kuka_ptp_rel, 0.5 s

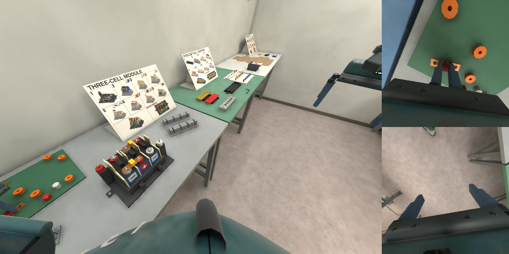R joints 121 63 -101 89 -76 107 -108, 451 -387 297, -1 -1 -100, 71 70 -1, 110. L joints 108 125 -116 104 -103 82 65, 176 604 24, 0 0 -100, 99 -14 0, 15. Torso joints 410. Base. Camera 113 8 496, 75 8 -66, 10 -99 0

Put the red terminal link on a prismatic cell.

R: PTP_REL {A1 -0.10, A2 0.01, A3 -0.04, A4 0.00, A5 -0.04, A6 -0.11, A7 -0.03}
L: PTP_REL {A1 0.02, A2 -1.53, A3 6.78, A4 8.74, A5 2.06, A6 8.11, A7 5.70}
L: GRIP(0.0)
